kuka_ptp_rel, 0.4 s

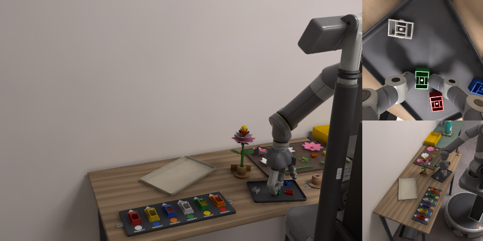R joints -64 -3 -43 141 -16 48 56, 354 112 27, 0 0 -100, 71 -70 0, 17, tips 0 -22 176, 30 119 162, 0 18 178, -30 118 163. Torso joints 577. Camera -927 744 845, 91 -18 -36, -20 -98 0

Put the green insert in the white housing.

PTP_REL {A1 0.28, A2 -3.42, A3 1.79, A4 -1.46, A5 -4.26, A6 5.02, A7 2.00}
GRIP(2.0)
SET_index({index_x 0.0, index_y -1.9, index_z 0.5})
SET_ring({ring_x 0.0, ring_y 2.7, ring_z -2.6})
